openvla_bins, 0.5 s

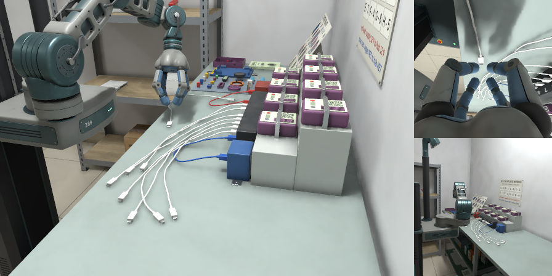R -115 -123 1169, -2 100 2, 65 3 -76, 29, tips 0 -24 157, 24 0 157, 0 24 157, -25 0 158. Base. Camera 1276, -1 -90 -44

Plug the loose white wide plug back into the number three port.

123 139 115 128 123 126 46 128 128 128 128 128 128 128 128 128 128 128 128 128 128 128
